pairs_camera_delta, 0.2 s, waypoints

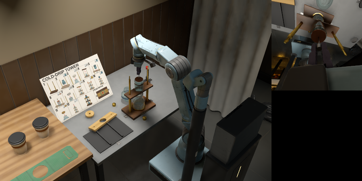R 17 -107 1697, 0 77 64, 31 -60 73, 12. Base. Camera 1285, 0 -78 -63

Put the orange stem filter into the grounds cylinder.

position x=+1 y=+2 z=+3 rotation rx=+0.1 ry=+0.0 rz=+0.0 grip=-12 | base forward=+0 left=+0 turn_left=+0.0
